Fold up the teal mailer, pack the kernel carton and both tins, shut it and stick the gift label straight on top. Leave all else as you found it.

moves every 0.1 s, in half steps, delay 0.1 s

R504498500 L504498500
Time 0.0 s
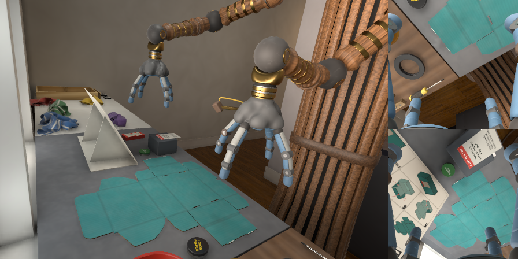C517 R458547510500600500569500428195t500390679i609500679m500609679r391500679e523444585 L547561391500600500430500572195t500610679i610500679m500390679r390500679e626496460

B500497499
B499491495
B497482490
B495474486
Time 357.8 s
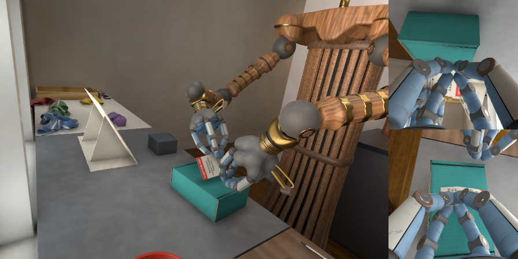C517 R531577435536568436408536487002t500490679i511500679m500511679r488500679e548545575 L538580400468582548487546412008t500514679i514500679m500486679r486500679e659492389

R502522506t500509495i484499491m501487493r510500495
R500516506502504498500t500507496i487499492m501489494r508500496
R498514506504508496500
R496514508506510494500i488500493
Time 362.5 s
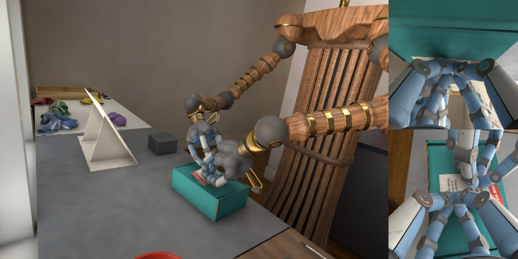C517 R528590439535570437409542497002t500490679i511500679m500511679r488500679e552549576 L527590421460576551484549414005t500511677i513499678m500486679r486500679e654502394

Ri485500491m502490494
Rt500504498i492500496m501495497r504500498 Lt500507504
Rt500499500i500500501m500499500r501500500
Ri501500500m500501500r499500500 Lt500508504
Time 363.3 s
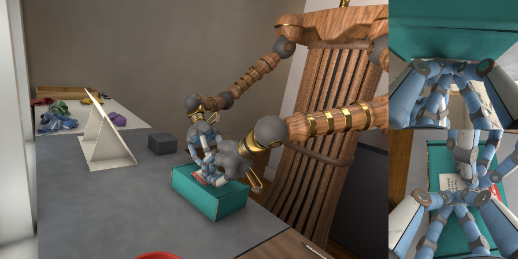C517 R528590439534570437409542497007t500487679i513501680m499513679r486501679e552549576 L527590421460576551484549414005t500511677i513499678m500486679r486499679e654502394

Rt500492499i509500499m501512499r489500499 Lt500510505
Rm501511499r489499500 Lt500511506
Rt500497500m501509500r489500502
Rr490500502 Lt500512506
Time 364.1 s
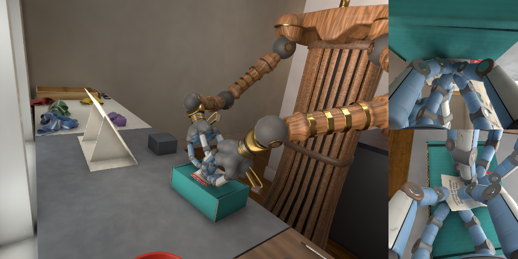C517 R528589439535570437409542497027t500478679i522500678m500525678r478499677e552549575 L527590422460576551484549414006t500511678i514499678m500486679r486500679e654502394

R500500502t500513492i481500489m500481490r518501490
Rt500505497i492500496m499491495r508500496 Lt500515506
R502494504t500500501i499500500m500501501r498500502
Rt500498502i502500501m501505503r495499503 Lt500516507
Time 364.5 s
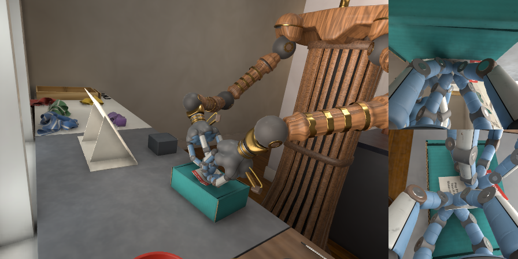C517 R528590438535570437409542497005t500488674i510500673m500513672r489500672e552549575 L527590422461576551484549415006t500511678i514499678m500486679r486500679e654502394

R500494502t500497502i502500501m501506503r494499503
R500496502t500496502i505500503m500505503r494499503 Lt500516507
R500496502t500492503i510500505m500505504r491499506
R500496504r491499505 Lt500517508
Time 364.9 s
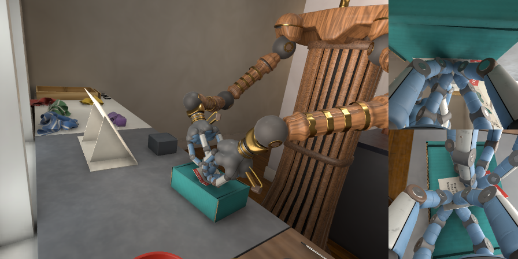C517 R528589439534570437409542497014t500485676i513500675m500518675r484501675e552549576 L527590422461576551484549415006t500512678i514500678m500486679r486500679e654502394

R498498508r491499505
R494498512r492498504 Lt500518508
R490498516r492497503
R484494522500502498500e490494510
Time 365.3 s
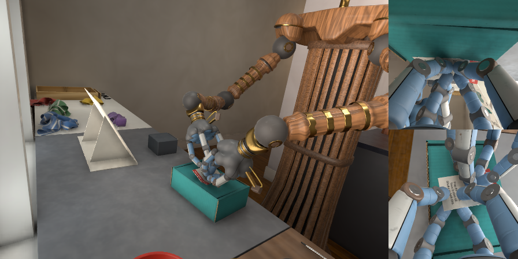C517 R528589439534570437409542497025t500478679i521500679m500522679r479502679e552549576 L527590422461576552484549415007t500512678i514500678m500486679r486500679e654502394

R478488530r493497502
R474478536500500500500r498499501
R472468544r503501499
R476470536r505501498
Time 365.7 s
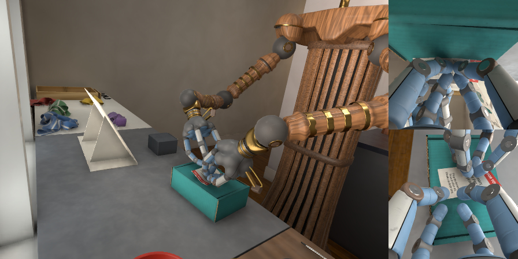C517 R523586445534569437409542498025t500478679i521500679m500522679r473499681e551548580 L527590422461576552484549415007t500513678i514500678m500486679r486500679e654502394

R488484518
hold
Lt500517507
hold
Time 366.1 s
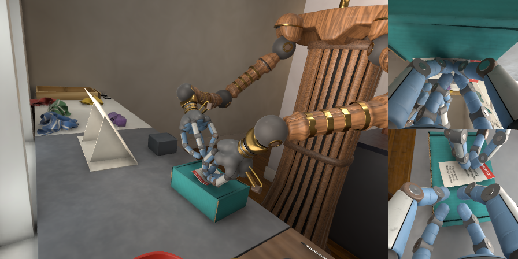C517 R520582450534569437409542497025t500478679i521500679m500522679r477500679e550548583 L527590422461576551484549415007t500512678i514500678m500486679r486500679e654502394

hold
hold
hold
hold
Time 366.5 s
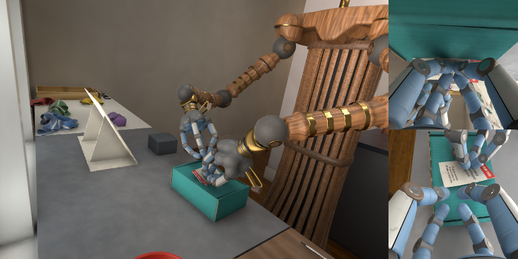C517 R520582450534570437409542497025t500478679i521500679m500522679r477500679e550548583 L527590422461576552484549415007t500512678i514500678m500486679r486500679e654502394

R484484522 L502498502498500498500t500524507i506500500m500494500r494500500
R468470544e484486522 L500486502494500496500t500531506i512500500m500489500r489500500
R460462556e480482530 L496482500482500488500t500531505m500489500r489500500
R462464556 L492484502470500478500t500524504i508500501
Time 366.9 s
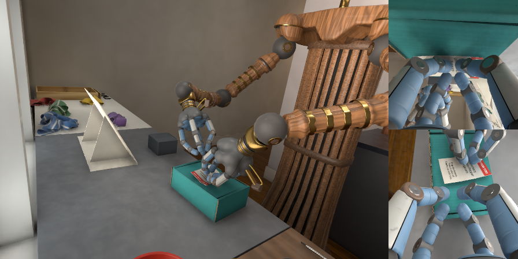C517 R516579454534570437409542498025t500478679i522500679m500522679r477500679e549547586 L527588422462577550484548414021t500523680i518500678m500482678r482500678e653500393

R460462554 L490488504462500474500t500517503e414406519
R462462554 L488490504460502472500t500508501e404410535
R462464554 L488488504462502472500t500502500e404422547
R466466550 L490484504462500472500t500487498
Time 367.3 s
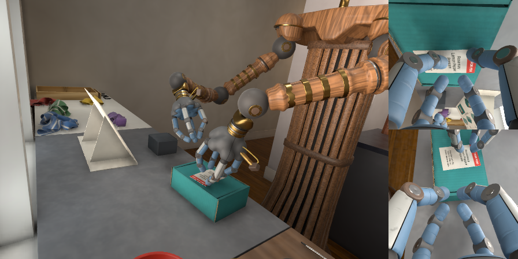C517 R508571466534569437409542497025t500478679i522500679m500522679r477500679e546544592 L525586422477593529491527404050t500545683i525500679m500474679r475500679e639481396

R480476532 L490484504460500474500t500483497
L490488504462500476500t500486497
L496508504476500484500t500492498
L498526502t500497499e464520532
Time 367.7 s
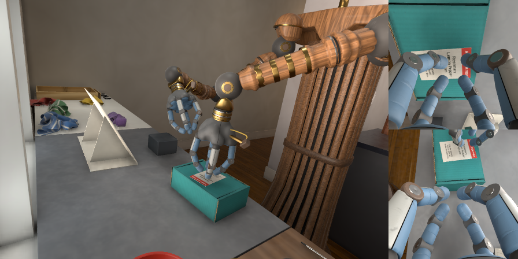C517 R503566473534569437409542497025t500478679i522500679m500522679r477500679e544542596 L524584421495600502493502400035t500529680i526500679m500474679r474500679e622468407

L504534500e480530518
L504526500e488526512
L504518502e490522510
L502512502
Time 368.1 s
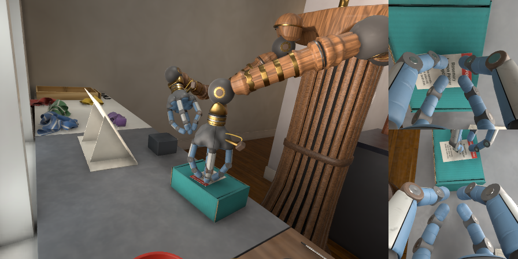C517 R503567472534569437409542497025t500478679i522500679m500522679r477500679e544542595 L523590421498600498494498400032t500526679i526500679m500474679r474500679e618471411

L502512502
L502508502
L502498502
L508488506
